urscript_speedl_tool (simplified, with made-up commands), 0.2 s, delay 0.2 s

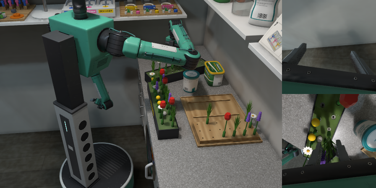R 212 823 1695, -1 100 -1, 81 0 -58, 35. L -396 1352 1864, -54 44 72, 75 64 16, 110. Base. Camera 1939, -1 56 83, 100 2 0

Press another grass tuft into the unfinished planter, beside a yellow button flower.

right: speedl(in_tool([0.003, 0.000, 0.063, 0.00, 0.00, 0.00]), a=5)
right: rq_move(196)
left: speedl(in_tool([0.000, 0.000, 0.000, 0.00, 0.00, 0.00]), a=5)
left: rq_move(0)
set_base([0.000, 0.000, 0.00])
